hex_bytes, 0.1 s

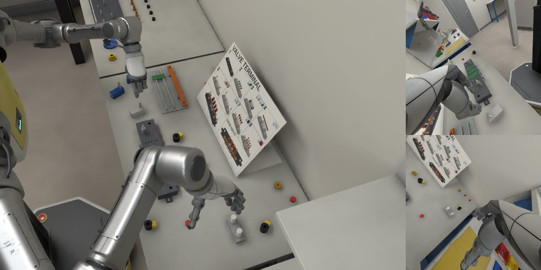R 39 852 399, -8 95 -30, 83 23 51, 104, tips 9 -10 133, 25 112 135, 6 113 135, -11 113 131. L -233 1066 1000, -4 100 -3, -33 1 95, 17, tips 15 -27 134, 17 -74 136, 7 -47 80, -11 -43 71. Base. Camera 1221, 2 80 60, 100 -2 0

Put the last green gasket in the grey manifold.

8008008008008008000008008008008008008008008008008008008008058E481D8147CB802D65800800800800800800800800800800800800800800800
